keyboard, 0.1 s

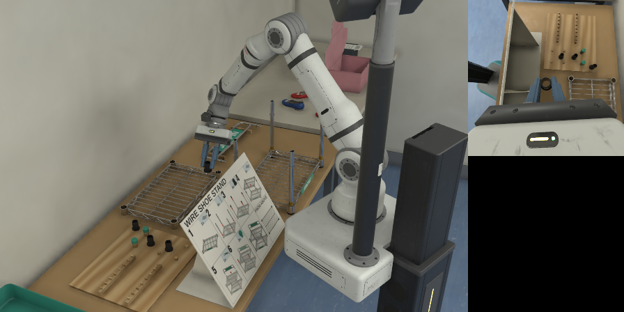R -117 938 1533, -22 83 -51, -95 -5 32, 20. Base. Camera 1196, -2 51 86, 100 3 0

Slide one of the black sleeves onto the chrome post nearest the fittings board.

> d8 r11 w10 e6 x5
